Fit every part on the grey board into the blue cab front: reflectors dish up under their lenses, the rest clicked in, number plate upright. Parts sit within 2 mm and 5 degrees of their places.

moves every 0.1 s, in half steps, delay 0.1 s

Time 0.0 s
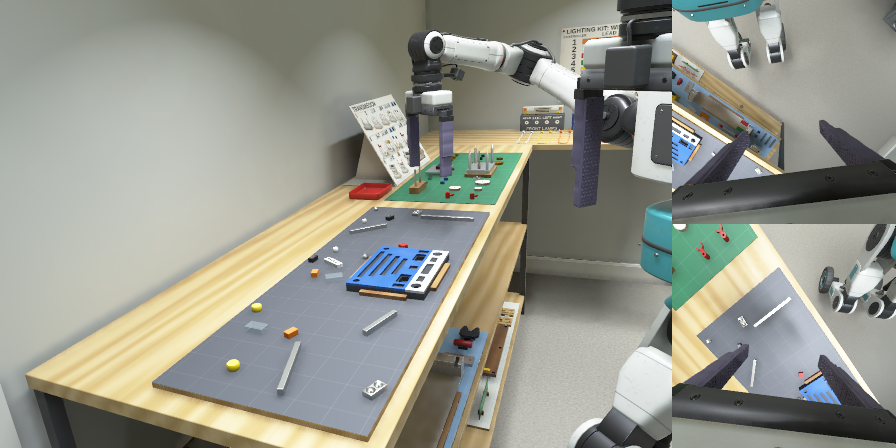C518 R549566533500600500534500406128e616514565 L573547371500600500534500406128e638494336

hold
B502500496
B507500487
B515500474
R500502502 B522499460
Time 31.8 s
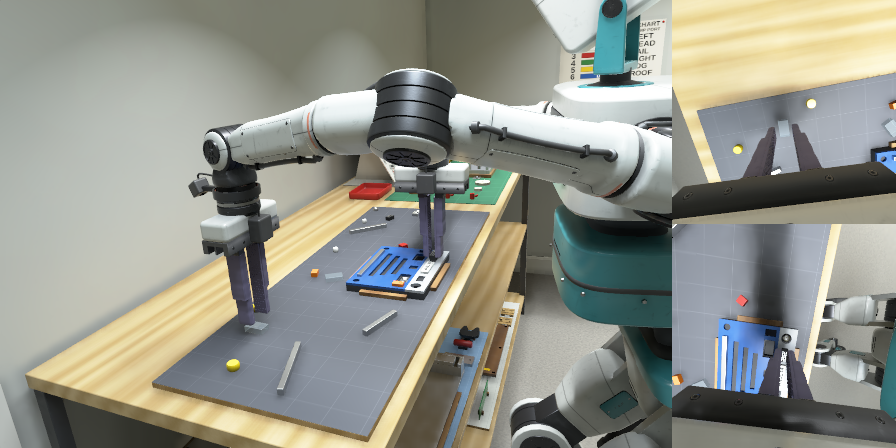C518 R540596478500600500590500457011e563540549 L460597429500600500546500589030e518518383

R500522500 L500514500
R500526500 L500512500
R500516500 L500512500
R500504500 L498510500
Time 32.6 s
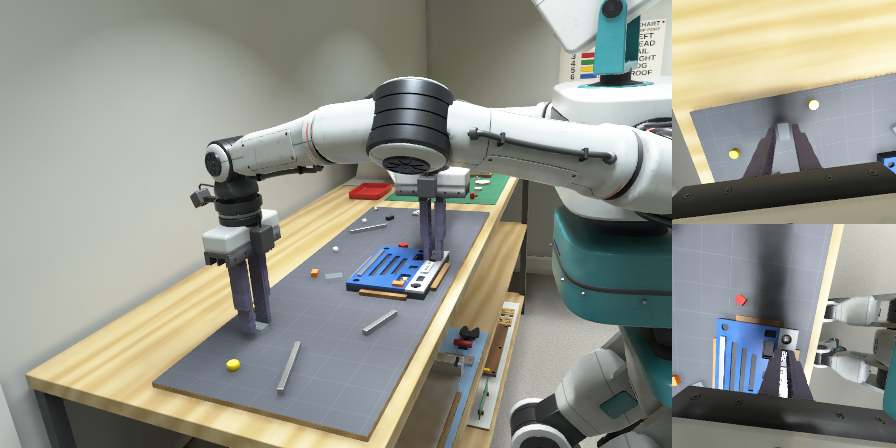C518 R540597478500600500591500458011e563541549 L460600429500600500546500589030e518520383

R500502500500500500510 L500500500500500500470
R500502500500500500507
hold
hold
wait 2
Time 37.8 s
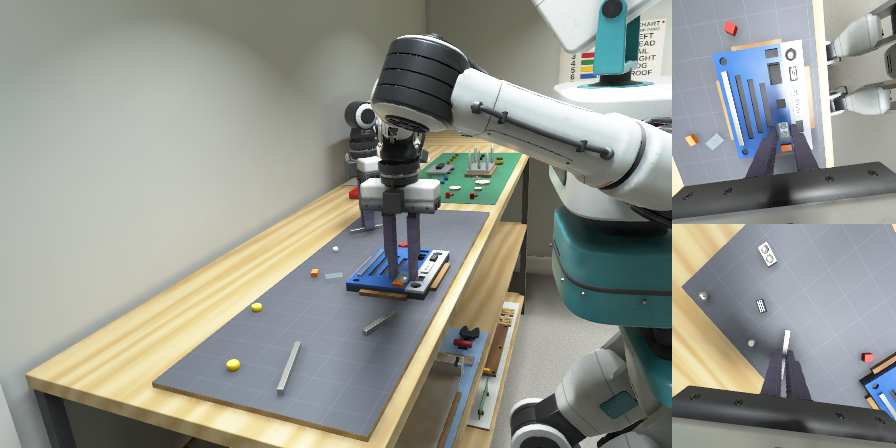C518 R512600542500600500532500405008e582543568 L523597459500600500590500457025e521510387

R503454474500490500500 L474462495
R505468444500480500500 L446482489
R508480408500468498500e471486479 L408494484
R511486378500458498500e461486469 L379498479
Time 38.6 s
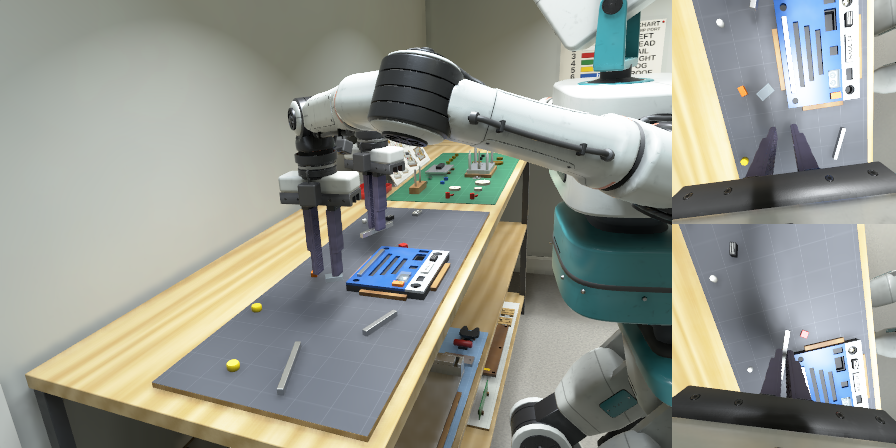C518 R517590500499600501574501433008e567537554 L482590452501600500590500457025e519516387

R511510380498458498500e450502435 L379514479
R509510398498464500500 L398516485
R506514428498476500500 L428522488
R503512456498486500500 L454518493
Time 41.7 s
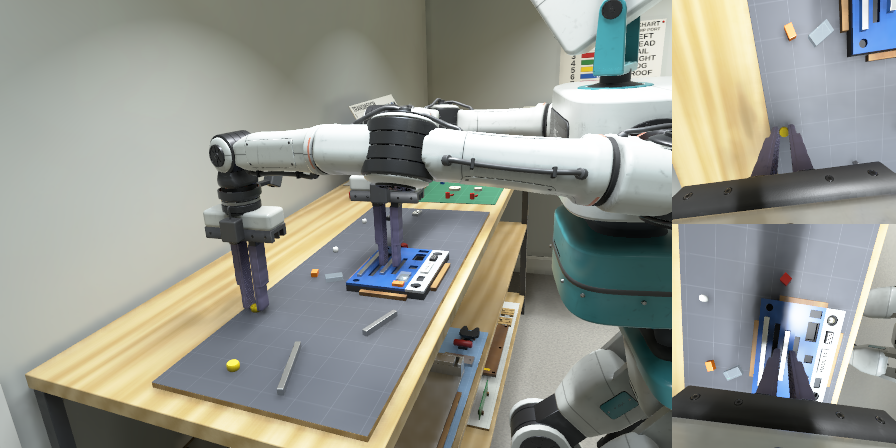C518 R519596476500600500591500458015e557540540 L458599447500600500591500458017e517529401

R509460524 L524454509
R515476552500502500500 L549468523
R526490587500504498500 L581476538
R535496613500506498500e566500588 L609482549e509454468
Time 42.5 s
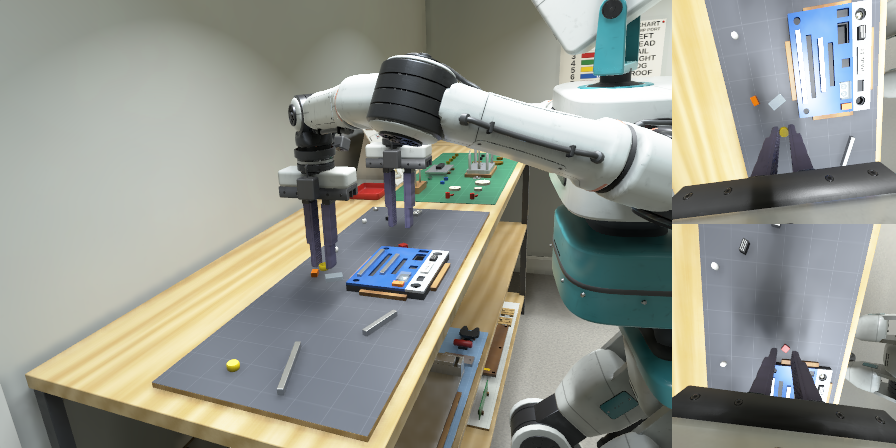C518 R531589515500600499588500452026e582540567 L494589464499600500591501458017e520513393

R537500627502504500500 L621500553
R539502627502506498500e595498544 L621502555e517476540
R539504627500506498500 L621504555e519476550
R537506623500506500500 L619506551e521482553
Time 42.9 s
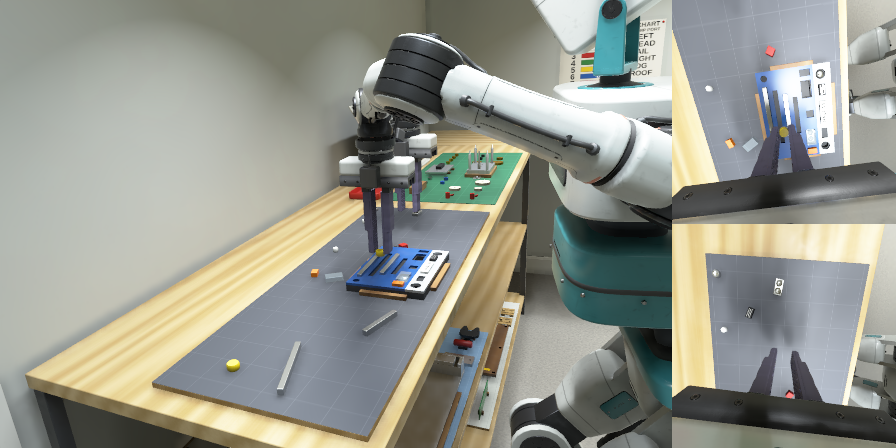C518 R538590539500600499586500449026e598540576 L518590474499600500591501458017e523509399

R533514611502506500500 L607510547e521488553
R528520595 L591516540e519494550
R520522568502502500500 L563518528
R513522542502502500500 L538516517
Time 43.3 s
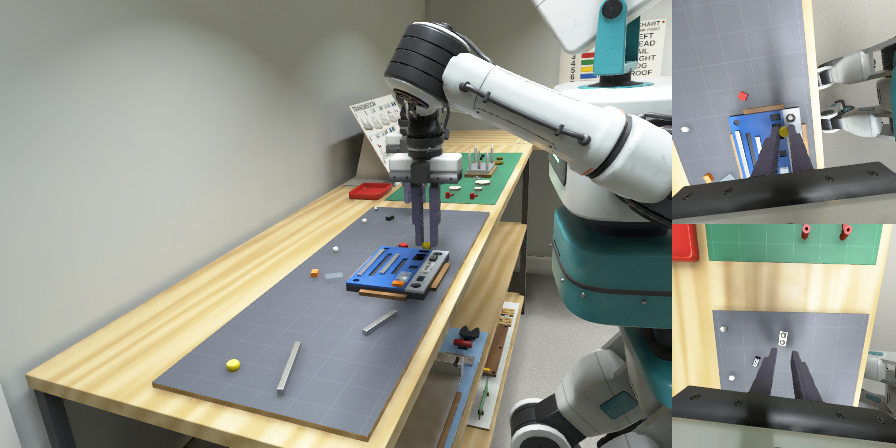C518 R545593562500600499585500447026e615541580 L540592484499600500591501458017e528506411

R505514520 L518510508
R500504506
hold
hold
R502504498500502500500 L500506500
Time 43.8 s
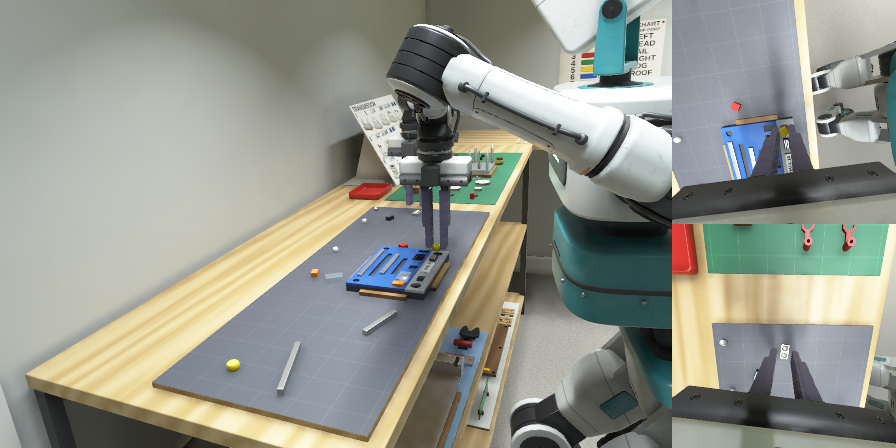C518 R546595566500600500584500446026e618542580 L543594485500600500591500458017e529507414

R502510498 L502514498
R502514500 L502516498
R500516500 L500516500
R500514500 L500522500500502500500
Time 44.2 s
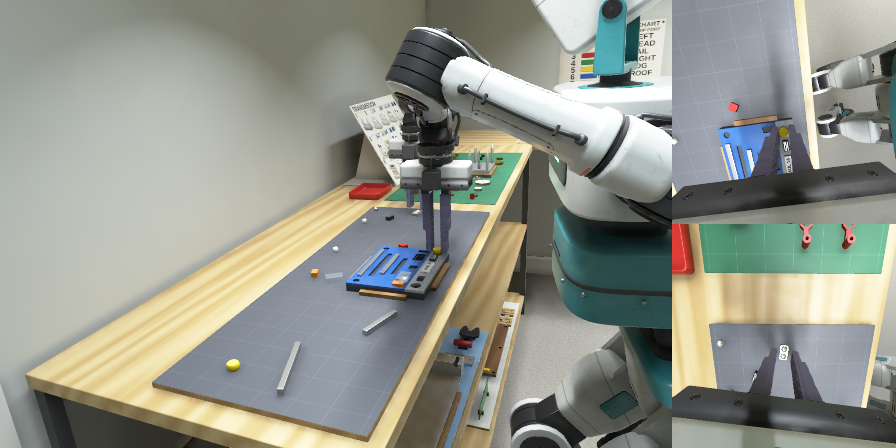C518 R546598566500600500584500445026e619542581 L544597485500600500591500458017e528508415

R500512500 L500524500
R500510502 L500516500
R498508502 L500504500
L500500500
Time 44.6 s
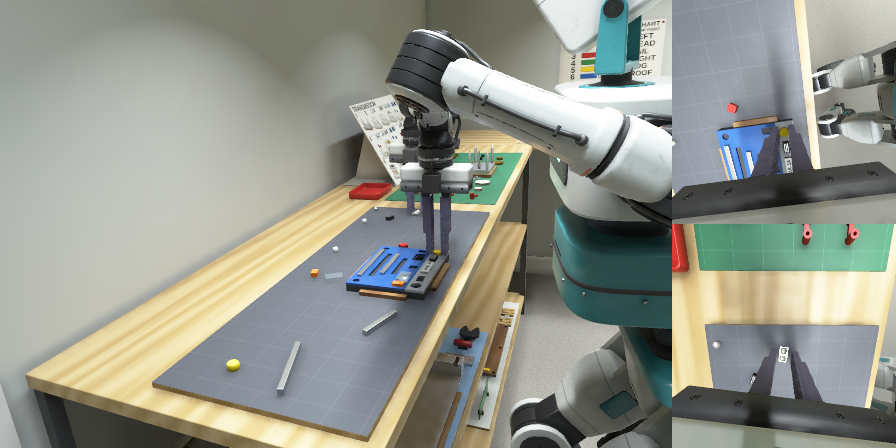C518 R546600566500600500584500445026e619543581 L544597485499600500590501457017e528508415

R500502500
R500500500
hold
R500500500500500500474 L500500500500500500510
L500500500500500500507
hold
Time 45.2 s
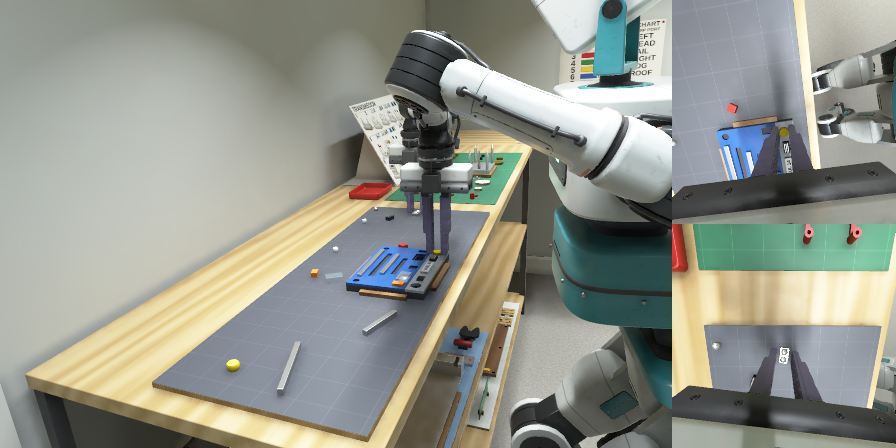C518 R546600566500600500584500445026e619543581 L544597485500600500590500457017e528508415

hold
hold
hold
hold
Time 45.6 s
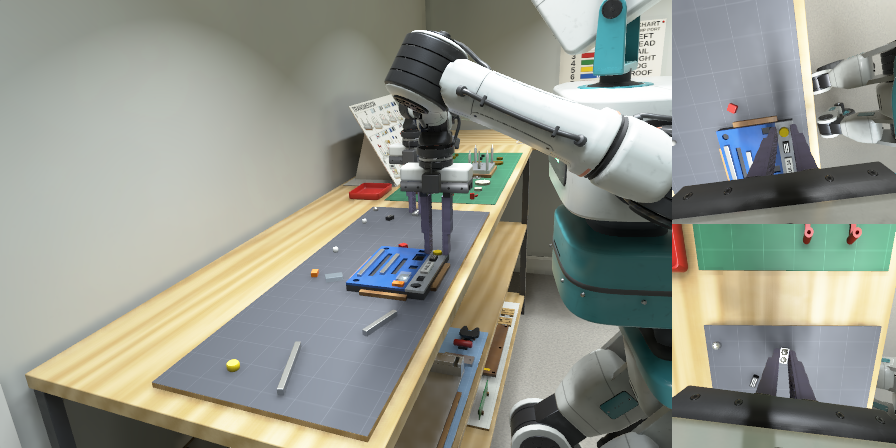C518 R546600566500600500584500445015e619543581 L544597485500600500590500457024e528508415

hold
R500476500 L500478500
R500456496 L496456500
R495456476 L474462497500496500500
R493468452500498498500 L448482495500492498500
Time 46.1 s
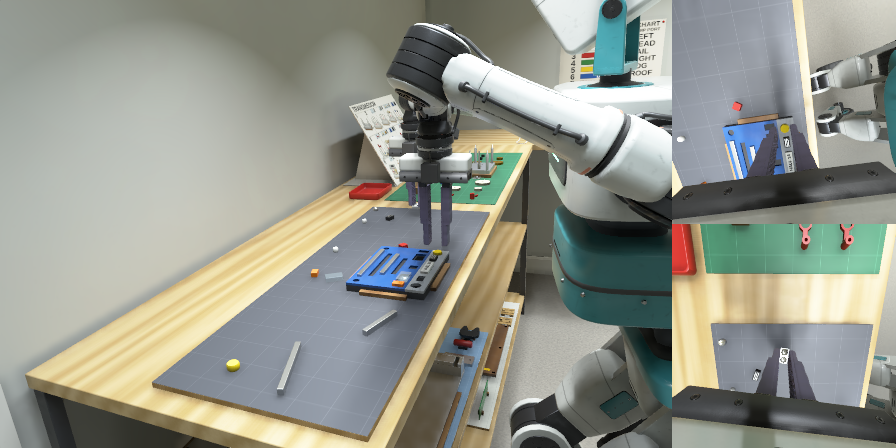C518 R546593564499600500584500445015e618542580 L541591485500600500591501458024e528506413

R486478420500496498500 L414494492500488498500
R483482394500494500500 L388500491500486500500
R483490382500494500500e436492486 L376502489500484502500e486520490
R481498382498494500500e428490482 L374502489500482502500e490520498
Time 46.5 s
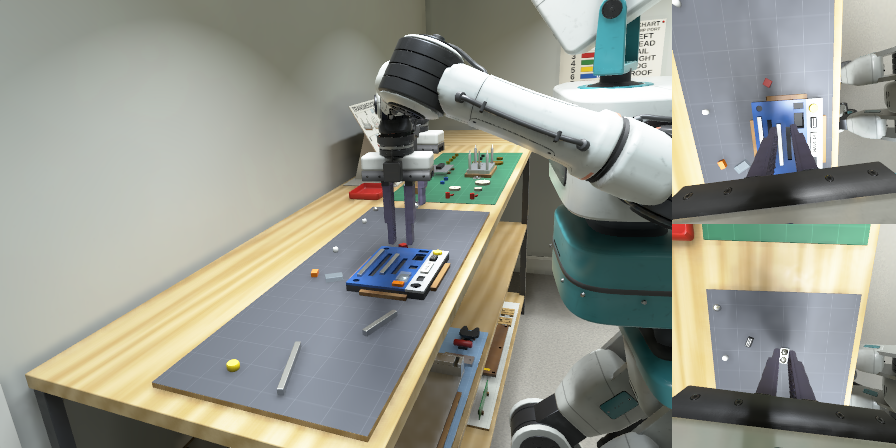C518 R543589546500600501585501448015e610541579 L522590483501600500594500466024e525509409

R481500382498494500500 L376502491500482502500
R483500382498494500500 L378508491500484502500
R483500382498494500500 L388512491500486502500
R483502382498494500500 L404518492500488502500
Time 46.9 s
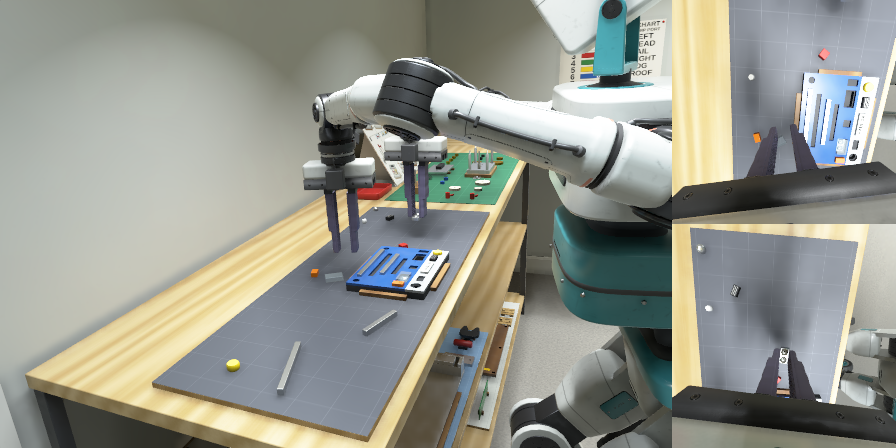C518 R539589517500600501588500452015e588540571 L492592480501600500598499480024e523518412

R481504382498494500500 L432520496500492502500
R481506386498494500500e420490438 L458518499500494502500
R483510396 L480510501
R488514412498496500500
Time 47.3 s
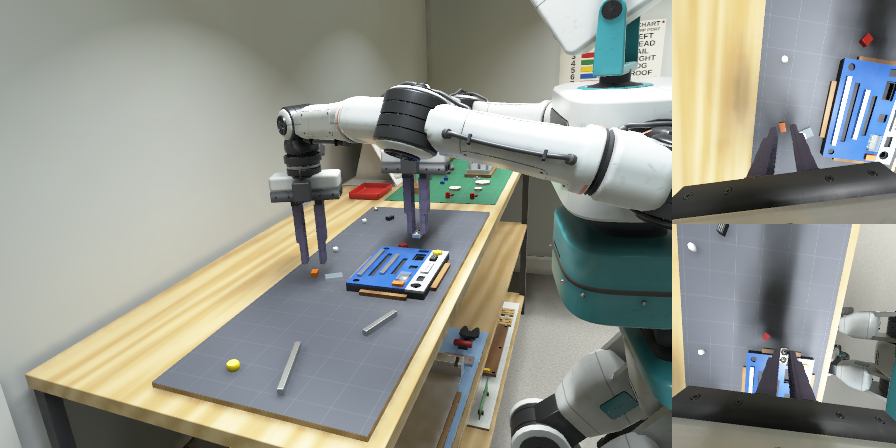C518 R536590495500600501590500456015e573538561 L482595480501600500599499485024e523524417

R490516436
R493514462
R498510482
hold
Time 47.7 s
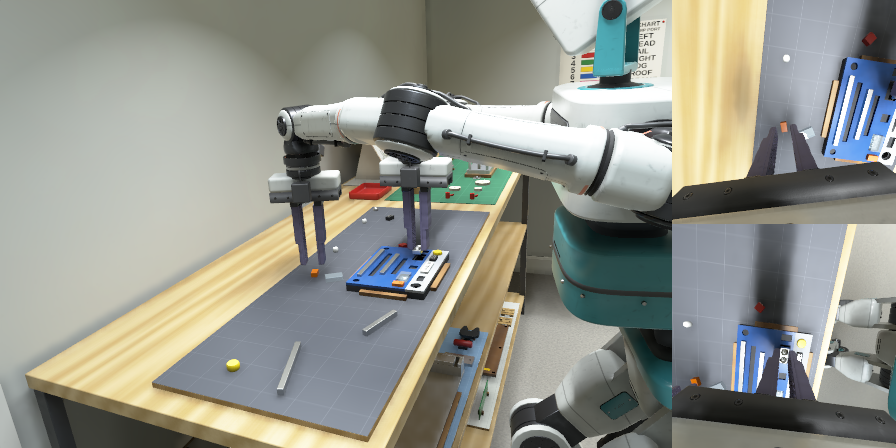C518 R534594483500600500590500457015e564539550 L482595480500600500599500485024e523524417

hold
hold
R500508502500498500500 L500510502
R500514502 L502518504
R500516502 L502522502
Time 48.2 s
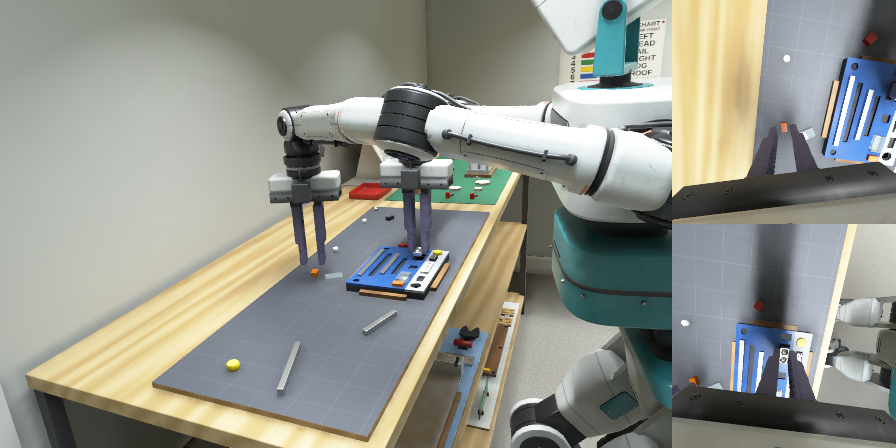C518 R534595483500600500591500458015e564540550 L482596480500600500599500485024e523525417

R500512502 L500520500
R500508500 L500514500
R500506500 L500510500
hold
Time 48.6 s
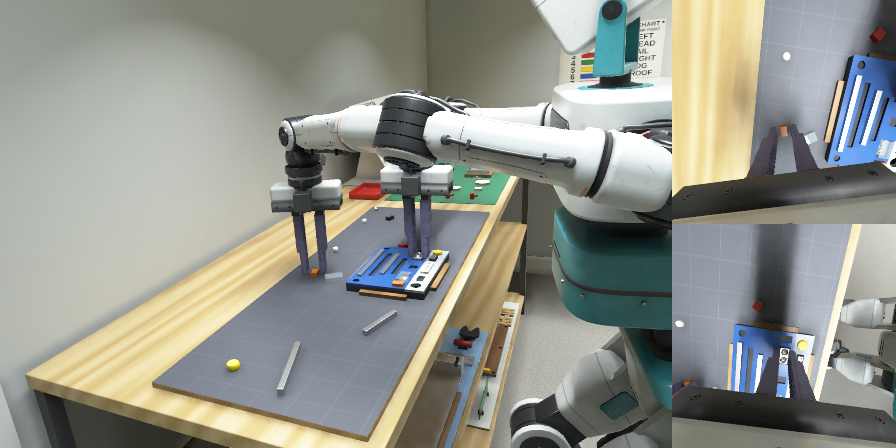C518 R534597483500600500591500458015e564542551 L482600480500600500599500485024e522527417

hold
hold
R500500500500500500510 L500498502500500500476
R500500500500500500504
hold
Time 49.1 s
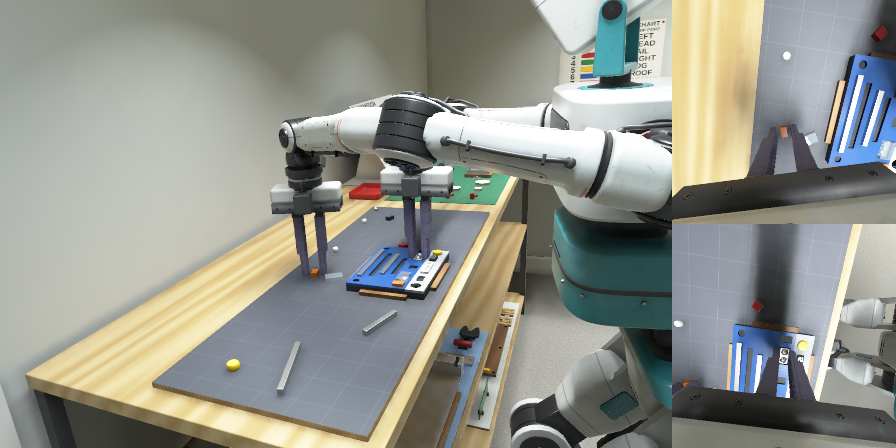C518 R534598483500600500591500458015e564542551 L482600480500600500599500485024e523527417

hold
hold
hold
hold
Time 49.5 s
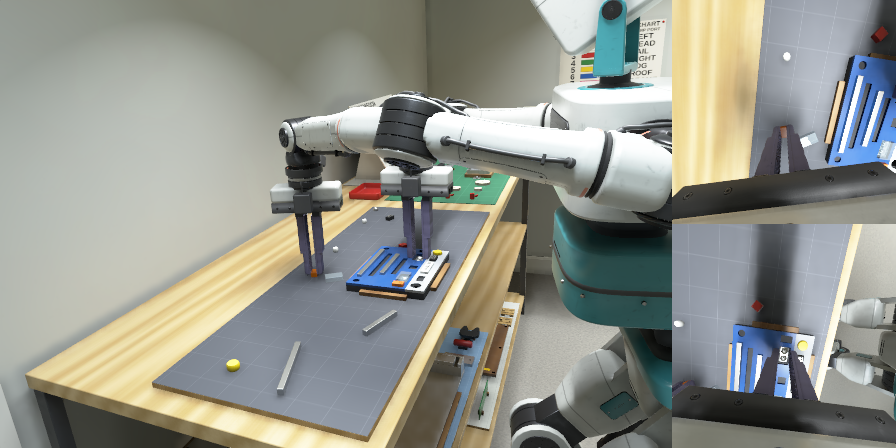C518 R534598483500600500591500458019e564542551 L482600480500600500599500485011e523527417

hold
R500476500500500500504 L500478500
R500456504 L502456500500498500500
R497458522 L514454502500492500500
R493472550 L528468503500482500500
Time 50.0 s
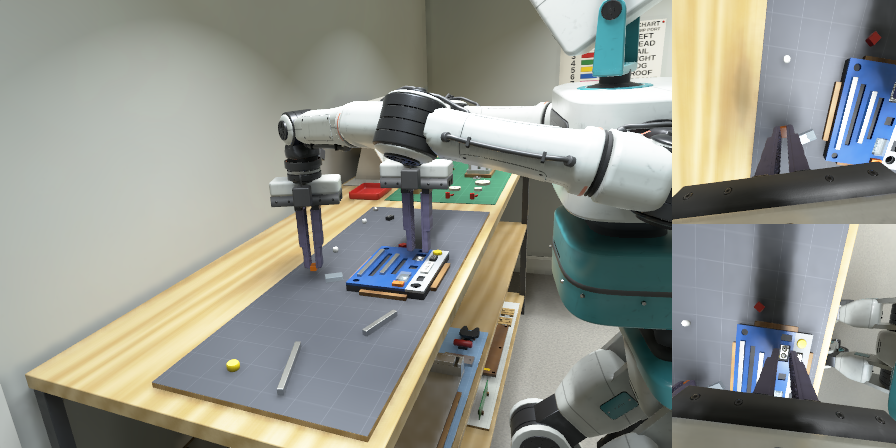C518 R534593483500600500591500458019e564539551 L482596480500600500599500485011e523524417

R488486584 L546482507500470500500
R487496610 L560488510500460500500e504464486
R485500620 L566494512500456498500e508464492
R483500622 L568498512500454498500
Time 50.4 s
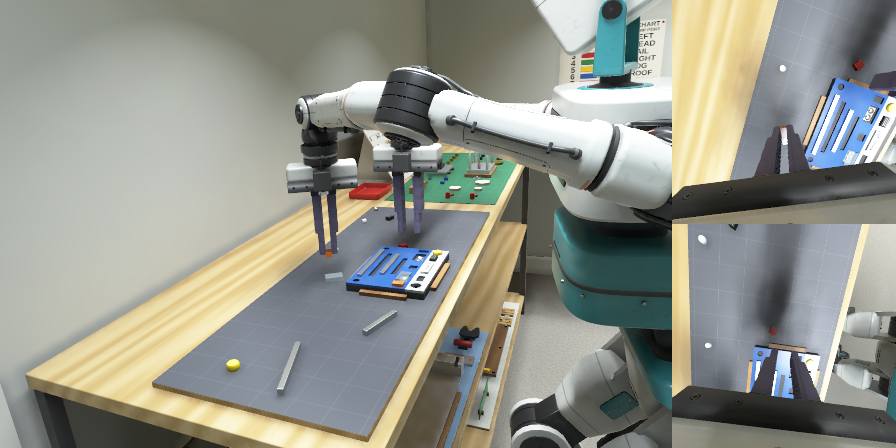C518 R532589500500600499591499458023e573539561 L492591482499600500600501507011e524517414

R483502622502500502500 L566500510500454498500
R485500622e559498537 L566500510500454498500
R485500622502500500500e551494529 L566500512500456500500
R483500620 L568500512500456500500
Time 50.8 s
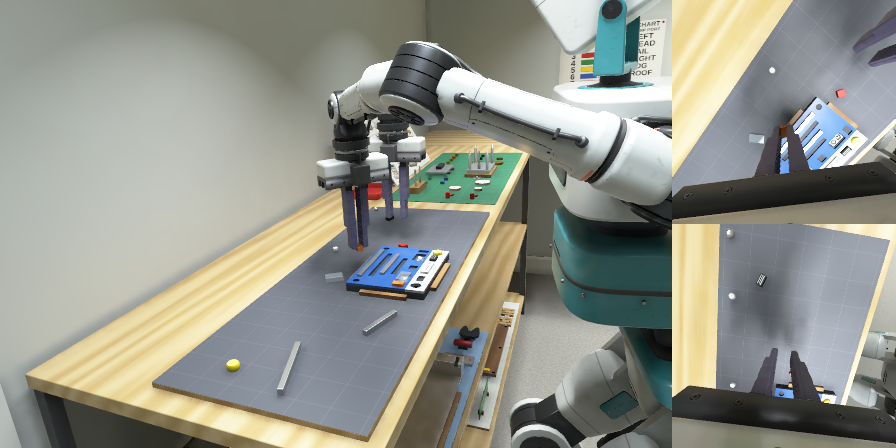C518 R527589531500600499591500458023e590539572 L508590485500600500590500544011e527509413

R483500620 L568500512500454498500
R483500622 L566502510500454498500
R483504622 L566502512500456498500
R483508618 L566504512500456498500
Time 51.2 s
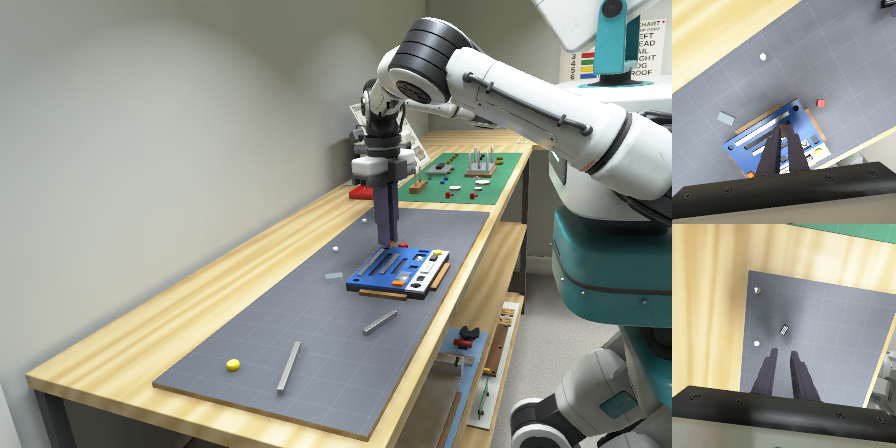C518 R524589557500600499591499458023e595540574 L523591487500600500569500572011e531503415

R485516606 L560508510500460500500
R486520592 L550512509500466500500
R490522566 L534514505500476498500
R491522538 L520512503500486498500
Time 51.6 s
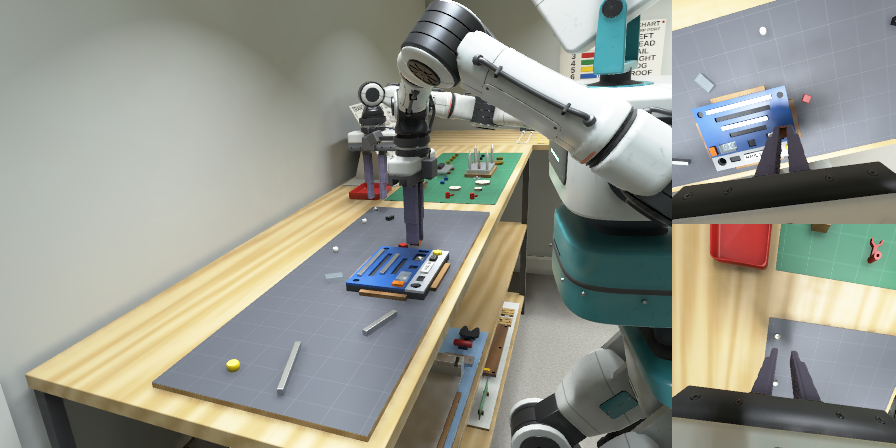C518 R521592578500600499591499458023e594540574 L534592490499600500548500587011e535500418

R494514516 L510506502500492500500
L504502500
hold
hold
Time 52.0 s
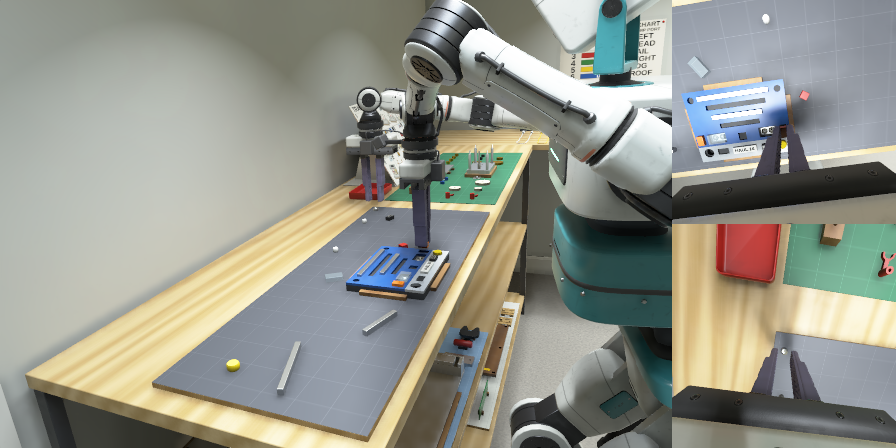C518 R520595583500600500591500458023e593541574 L537594490500600500542500591011e536500420

hold
hold
R500506500e502494502 L500508500e502500500
R500514502 L500514498500502500500
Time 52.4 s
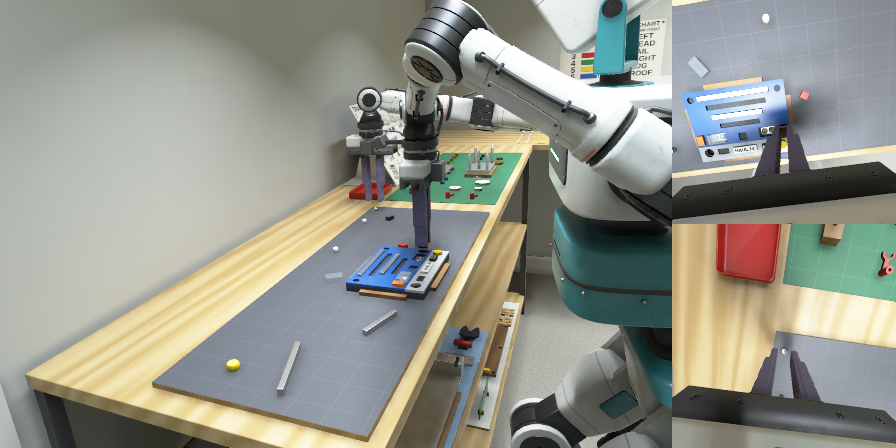C518 R520596583500600500591500458023e594541574 L537595490500600500542500591011e536500420

R502516502 L500514500
R502518500 L500514500
R500516500 L500522500
R498514500 L500524500
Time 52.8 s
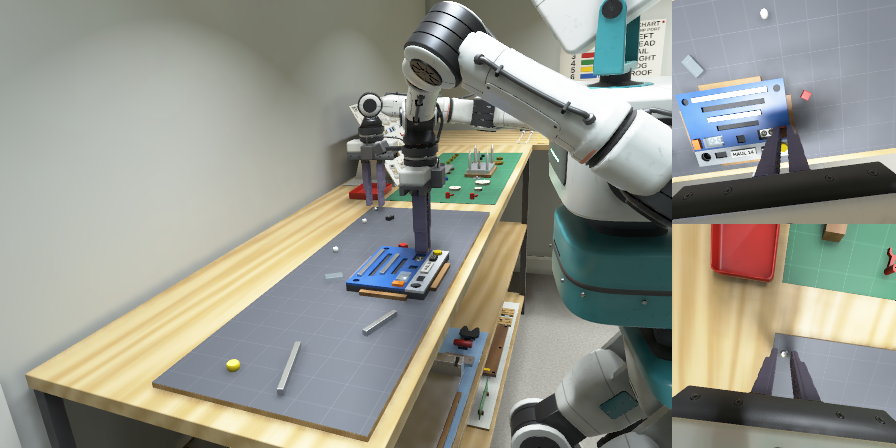C518 R520599583500600500591500458023e594542574 L537597490500600500543500590011e535501420

R498512500 L500516500
R498510500 L500504500
L500502500
R500500500
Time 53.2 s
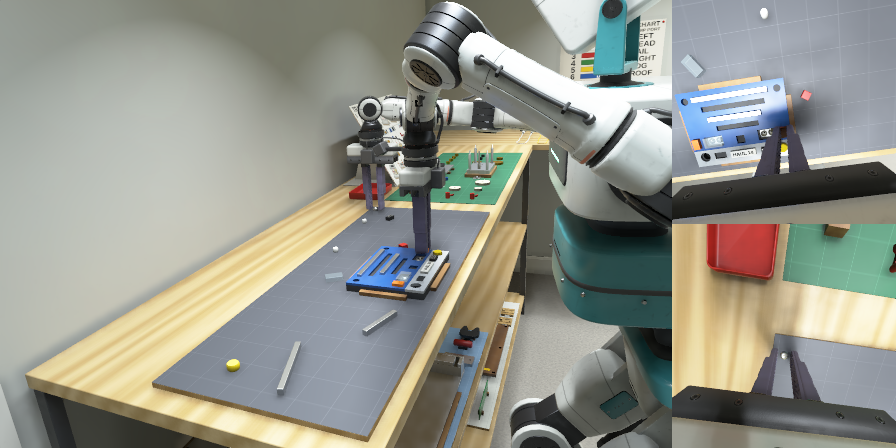C518 R520601583500600500591500458023e594543574 L537597490500600500543500590011e535501420

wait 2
R500500502500500500477 L500500500500500500510
L500500500500500500507
R500500500
hold
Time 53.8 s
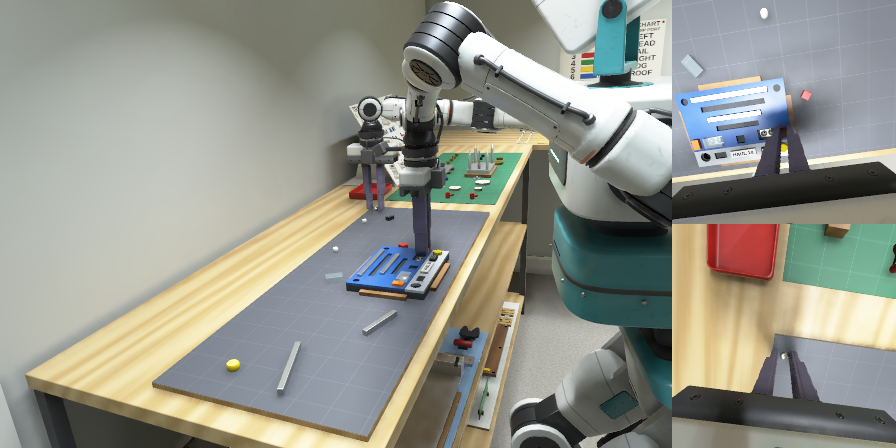C518 R520601583500600500591500458014e594543574 L537597490500600500543500590020e535501420

hold
hold
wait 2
R500478500 L500478500500500500510
R500456496500502500500 L498456498500502500500
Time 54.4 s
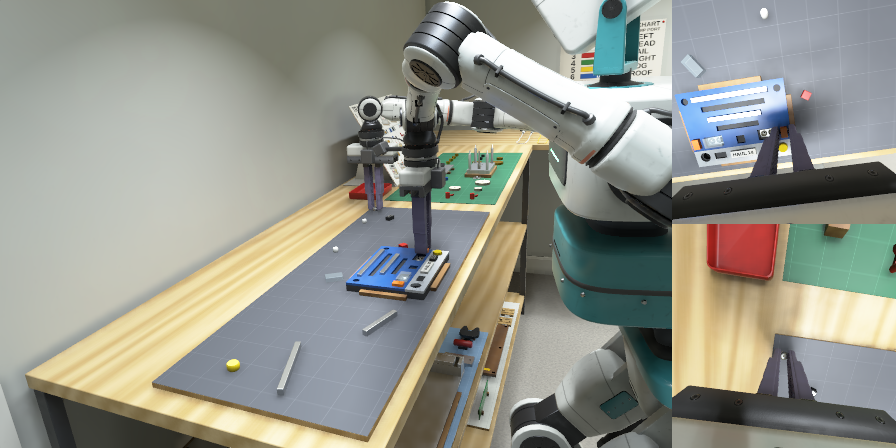C518 R520600583500600500591500458013e594542574 L537597490500600500543500590018e536500420

R501456474500508500500 L486458484500508500500
R503468448500518500500 L467476467500516500500
R504476414500530498500 L445490443500530498500
R505482386500538498500 L428496426500540498500
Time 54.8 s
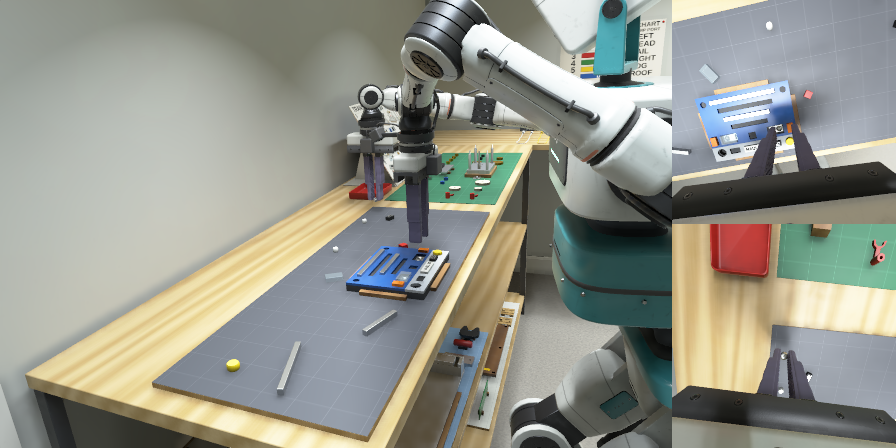C518 R521592575499600501586501449014e594540574 L532589485500600500551500586028e532499411

R505488372498542500500e488496494 L422500418500542500500
R507494372498544500500e480496491 L422502418500542502500
R509498372498544498500e470498485 L422502418498544502500
R507500370498542498500e459500479 L422502416498544500500
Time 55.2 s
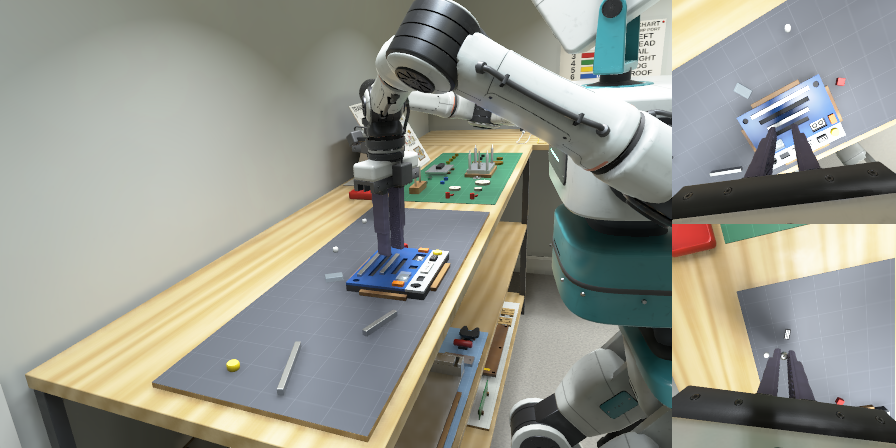C518 R522589548499600501565502424014e590540572 L515589467500600501576500565028e526503392

R505500372496542498500e453496473 L422500418500542500500
R505500372496544500500 L422498418500542500500
R507502372498544500500 L422500418498544500500e495522442
R507502372498544500500 L420500420498544502500e497518450
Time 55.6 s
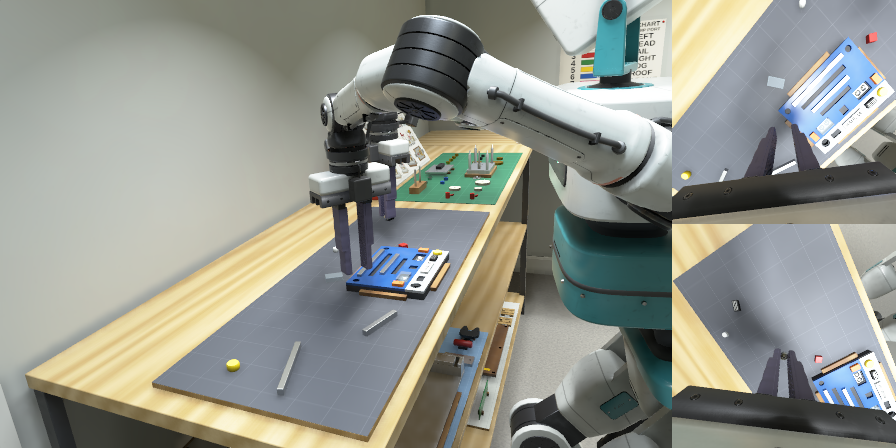C518 R523589523500600501541501409014e582539567 L500589451500600501591499541028e523507380

R507500372498544500500 L422502418500544502500e497522452
R505500372498544500500 L422502418500544500500
R505500372498544500500 L422500418498544500500
R505500374498544500500 L422500420498544500500
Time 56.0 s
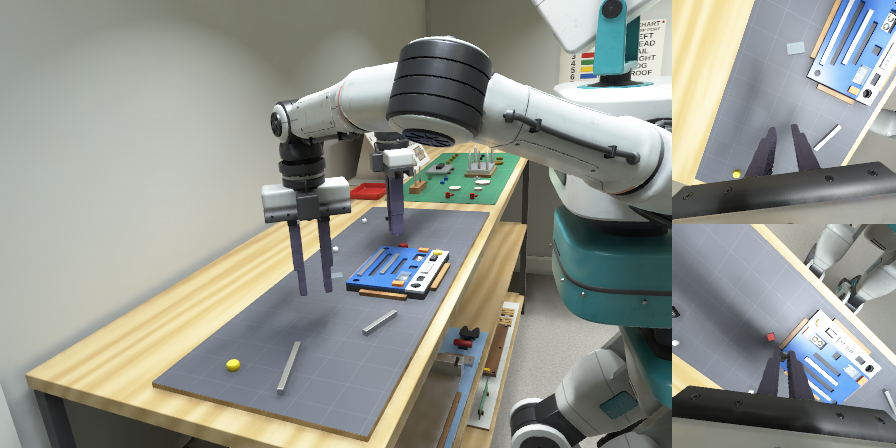C518 R525589491500600501505501400014e564537550 L481589430501600501600499504028e523514368

R505504374498544500500 L420502420500542502500
R505508376498542500500 L422508420500542502500
R505512388498538500500 L430516426498540502500
R506514406498534500500 L440520440500534502500
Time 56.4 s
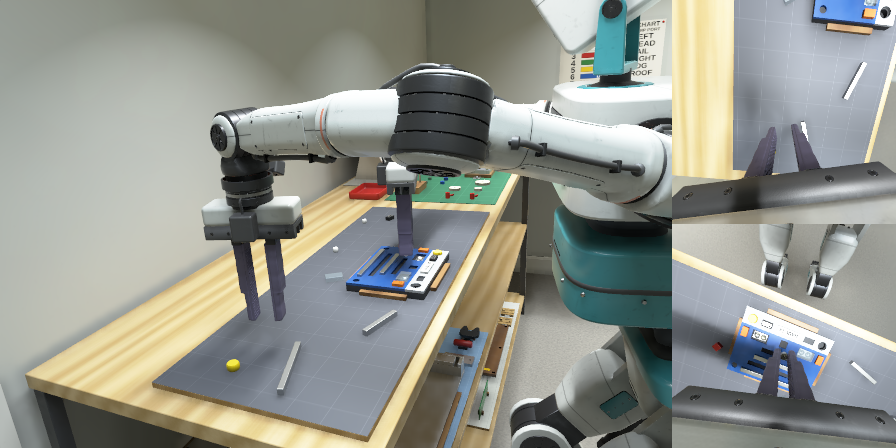C518 R527591464500600501473501404014e553536530 L464590412501600500596500473028e521520365

R504516432498524500500 L459522457500524502500
R501516458498514502500e491502470 L475522473498514502500
R500512482e498496490 L488512488
R500504496500502500500e500496498 L496504498500502500500
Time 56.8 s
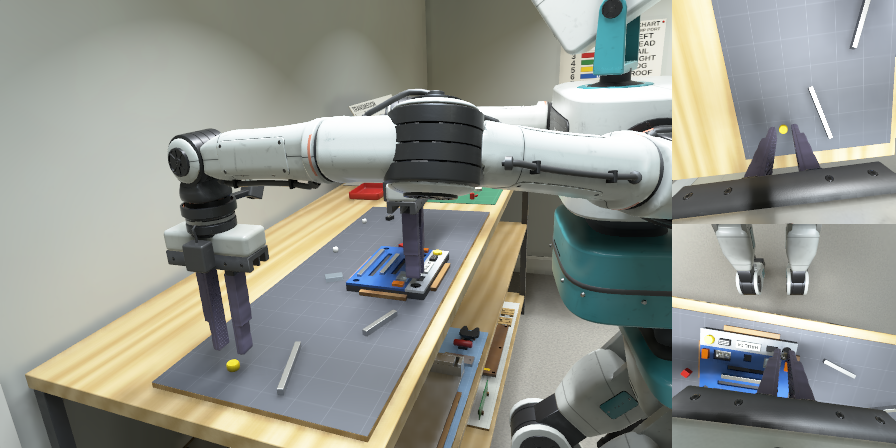C518 R527594451500600500458500409014e550536522 L456595403500600500591500458028e520524365

hold
hold
hold
hold
R500506500 L500508500
